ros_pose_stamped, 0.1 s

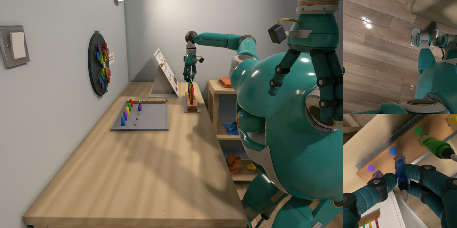R 125 -681 133, 1 4 -100, 76 64 3, 6, tips 0 -12 145, 12 10 145, -12 13 146. L 242 285 310, 0 0 -100, 0 -100 0, 126, tips 0 75 145, 12 -74 147, -12 -74 147. Base. Camera 580 645 441, -23 -91 -35, -97 25 0
right_pose: {position: {x: 0.1247, y: -0.6807, z: 0.1327}, orientation: {x: -0.421, y: -0.907, z: -0.020, w: 0.003}}
right_gripper: {position: 0.0063}
right_thumb: {thumb_x: 0.0000, thumb_y: -0.0116, thumb_z: 0.1451}
right_index: {index_x: 0.0115, index_y: 0.0104, index_z: 0.1454}
right_middle: {middle_x: -0.0115, middle_y: 0.0131, middle_z: 0.1459}
left_pose: {position: {x: 0.2422, y: 0.2852, z: 0.3097}, orientation: {x: 1.000, y: 0.000, z: 0.000, w: 0.000}}
left_gripper: {position: 0.1261}
left_thumb: {thumb_x: 0.0000, thumb_y: 0.0751, thumb_z: 0.1454}
left_index: {index_x: 0.0115, index_y: -0.0740, index_z: 0.1466}
left_middle: {middle_x: -0.0115, middle_y: -0.0740, middle_z: 0.1466}
base: {forward: 0.0000, left: 0.0000, turn_left: 0.000}

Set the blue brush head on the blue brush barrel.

right_pose: {position: {x: 0.1244, y: -0.6799, z: 0.1317}, orientation: {x: -0.587, y: -0.810, z: -0.016, w: 0.000}}
right_gripper: {position: 0.0000}
right_thumb: {thumb_x: 0.0000, thumb_y: -0.0019, thumb_z: 0.1410}
right_index: {index_x: 0.0115, index_y: 0.0048, index_z: 0.1433}
right_middle: {middle_x: -0.0115, middle_y: 0.0018, middle_z: 0.1415}
left_pose: {position: {x: 0.2423, y: 0.2851, z: 0.3098}, orientation: {x: 1.000, y: 0.000, z: 0.000, w: 0.000}}
base: {forward: -0.0001, left: -0.0001, turn_left: 0.000}
